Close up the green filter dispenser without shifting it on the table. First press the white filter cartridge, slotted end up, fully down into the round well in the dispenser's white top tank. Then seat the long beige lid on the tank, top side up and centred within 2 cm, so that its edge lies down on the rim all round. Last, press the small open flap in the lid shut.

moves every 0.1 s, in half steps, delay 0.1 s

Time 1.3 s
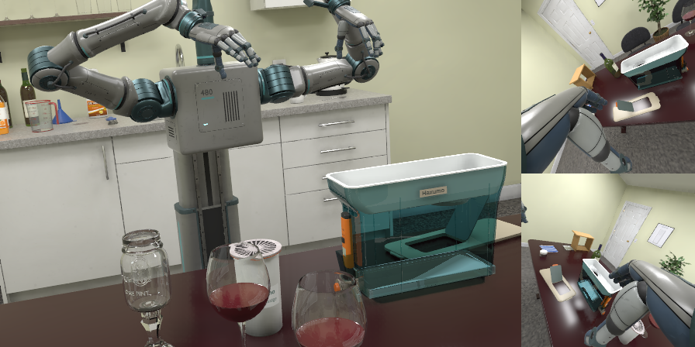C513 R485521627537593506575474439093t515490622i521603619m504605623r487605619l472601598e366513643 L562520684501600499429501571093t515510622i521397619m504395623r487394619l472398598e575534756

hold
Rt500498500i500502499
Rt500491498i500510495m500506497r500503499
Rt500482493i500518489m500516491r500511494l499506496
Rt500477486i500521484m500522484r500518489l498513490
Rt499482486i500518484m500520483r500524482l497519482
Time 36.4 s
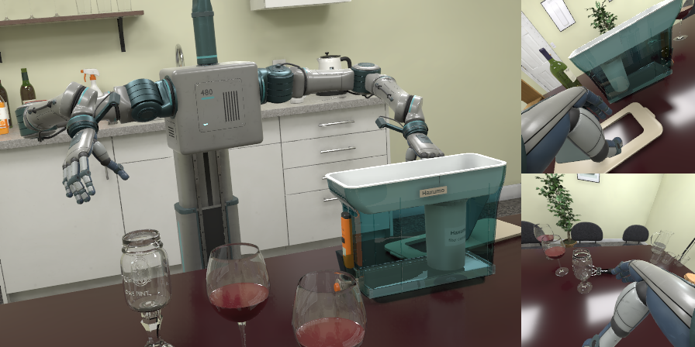C513 R416571561548587488471503404093t515480617i522614613m504615617r488615614l472611591e347546659 L591606635482597486467507594045t515482622i521422623m504422623r488421619l472420607e577545750

L509592504507514500500
L508574505e500524481
L504544502
L501518502
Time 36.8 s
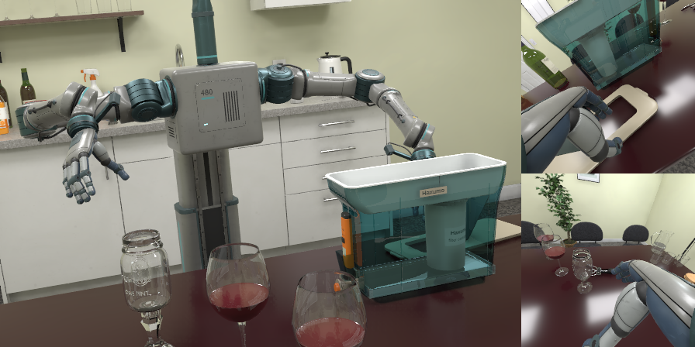C513 R416571561548587488471503404093t515480617i522614613m504615617r488615614l472611591e347546659 L593623636481598493475502597045t515482622i521422623m504422623r488421619l472420607e578550743

hold
hold
hold
hold
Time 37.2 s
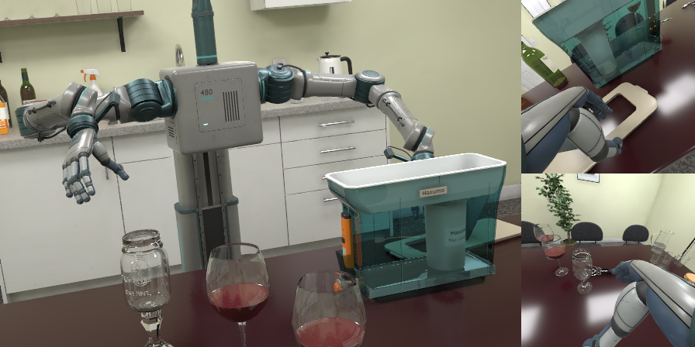C513 R416571561548587488471503404093t515480617i522614613m504615617r488615614l472611591e347546659 L593625636481598492475503597045t515482622i521422623m504422623r488421619l472420607e578551743

L504506500
L511516498
L515526498501502497500
L515530498
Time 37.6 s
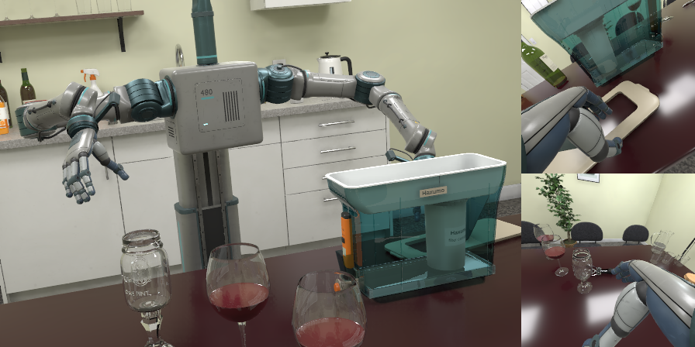C513 R416571561548587488471503404093t515480617i522614613m504615617r488615614l472611591e347546659 L595627636481598492475503597045t515482622i521422623m504422623r488421619l472420607e578551742

L509530499
L503528501
L500520500
L500514500
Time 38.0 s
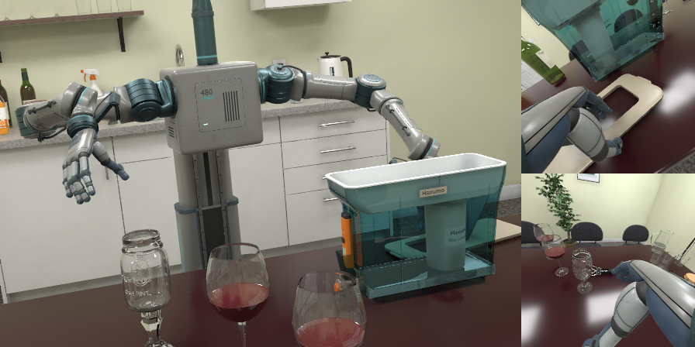C513 R416571561548587488471503404093t515480617i522614613m504615617r488615614l472611591e347546659 L596634636482598493476503597045t515482622i521422623m504422623r488421619l472420607e578553740

hold
L500502500
hold
hold
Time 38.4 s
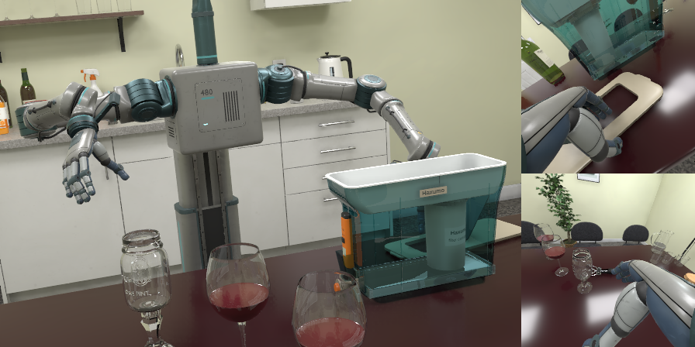C513 R416571561548587488471503404093t515480617i522614613m504615617r488615614l472611591e347546659 L596635636482598493476503597045t515482622i521422623m504422623r488421619l472420607e578554739

L500502500
L500506500
L500508500
L500508500
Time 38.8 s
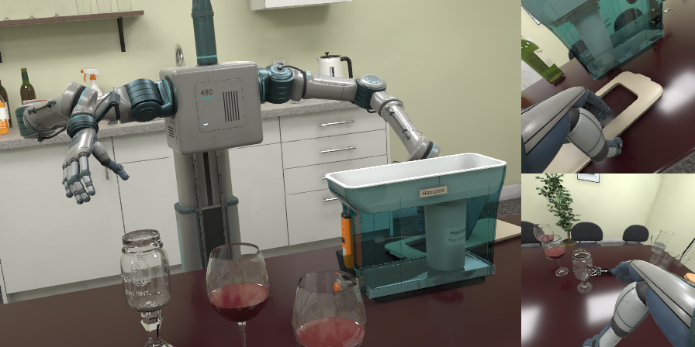C513 R416571561548587488471503404093t515480617i522614613m504615617r488615614l472611591e347546659 L596635636482598493476503597045t515482622i521422623m504422623r488421619l472420607e578554739

L500508500
L500508500
L500508500
L500500500
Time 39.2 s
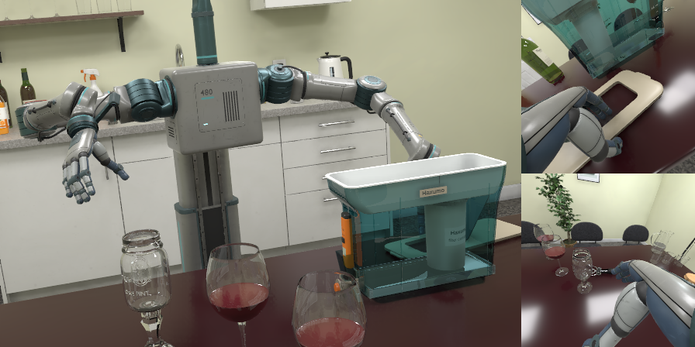C513 R416571561548587488471503404093t515480617i522614613m504615617r488615614l472611591e347546659 L597637636482598493476503597045t515482622i521422623m504422623r488421619l472420607e578555738

Lt500501500
hold
hold
hold
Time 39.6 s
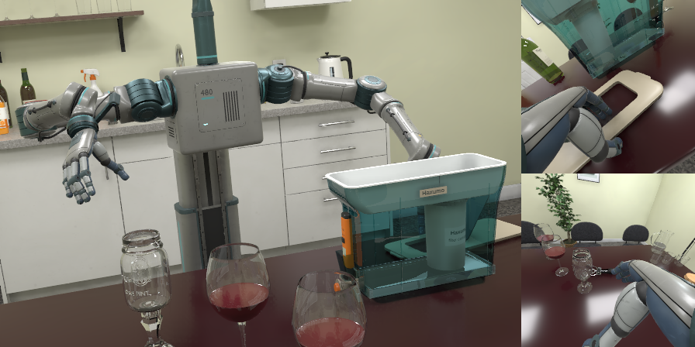C513 R416571561548587488471503404093t515480617i522614613m504615617r488615614l472611591e347546659 L597637636482598493476503597046t515483622i521422623m504422623r488421619l472420607e578555738

hold
Lt500499500i500501500m500501500r500501500l500501500
Lt500495500i500505500m500505500r500505500l500505501
Ll500504501
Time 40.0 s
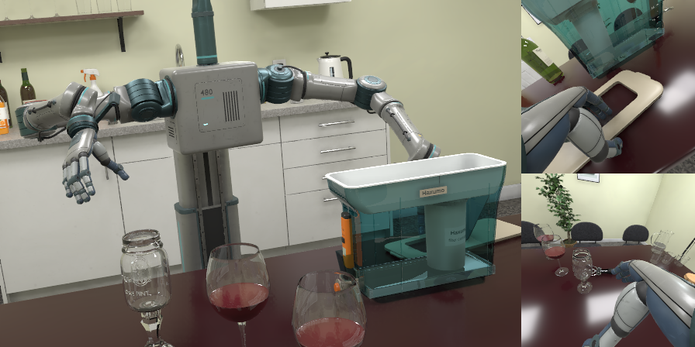C513 R416571561548587488471503404093t515480617i522614613m504615617r488615614l472611591e347546659 L597637636482598493476503597046t515483622i521423623m504422623r488421619l473420607e578555738

Li500505500m500505500r500505500
Lt500497500i500505500m500505500r500505500l500504500
Lt500497500i500505500m500505500r500505500l500505500
Lt500496500i500505500m500505500r500505500l500506500
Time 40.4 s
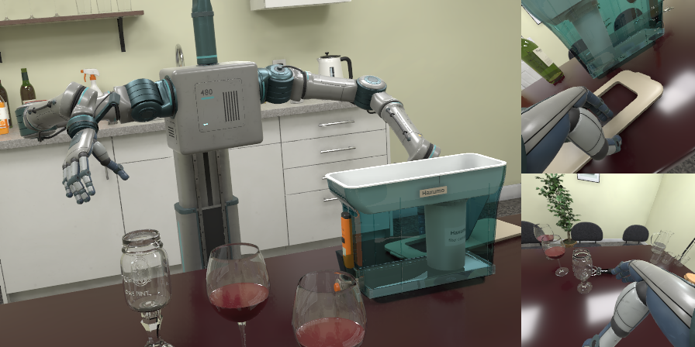C513 R416571561548587488471503404093t515480617i522614613m504615617r488615614l472611591e347546659 L596637636482598493476503597035t515478622i521430623m504428623r488428619l473426608e578555738

Lt500496500i500505500m500505500r500505500l500507500
Lt500496500i500505500m500505500r500505500l500507500
Lt500495500i500505500m500505500r500505500l500506500
Lt500501500i500501500m500505500r500505500l500505500
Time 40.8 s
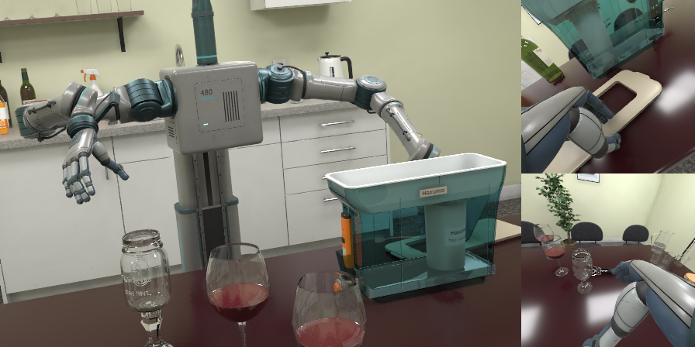C513 R416571561548587488471503404093t515480617i522614613m504615617r488615614l472611591e347546659 L597637636482598493476503597027t515476622i521434623m504434623r488435619l473434608e578555738

Lt500501500m500505500r500505500
L500504500m500505500r500505500l500504500
Lm500505500r500505500
Lm500506500r500505500l500503500
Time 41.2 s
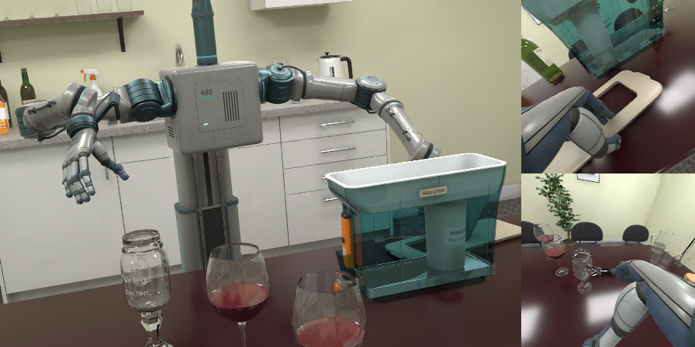C513 R416571561548587488471503404093t515480617i522614613m504615617r488615614l472611591e347546659 L597637635482598493476503597026t515477622i521435623m504438623r488441619l473439608e578555738

L499504503t501487497i500507499m500503499r500502500l500503500
L499504503t503469489i499517496m500507496l500502500
Lt506455477i499525491m500512493r500505498
Lt506454474i499527490m500514493r501508497
